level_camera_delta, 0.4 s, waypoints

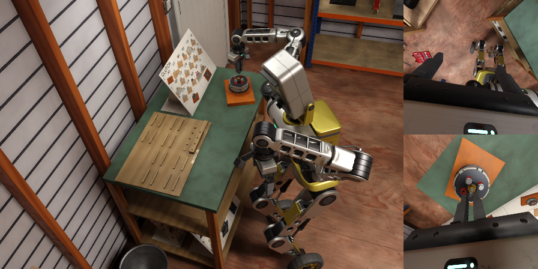R 66 1351 1640, 0 100 -1, -74 -1 -67, 11. L 94 1060 737, 0 100 0, -24 0 97, 110. Base. Camera 1527, -7 75 66, 100 10 0

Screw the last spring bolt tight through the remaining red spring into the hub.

R512524519501500500496 L500500500 B500500500
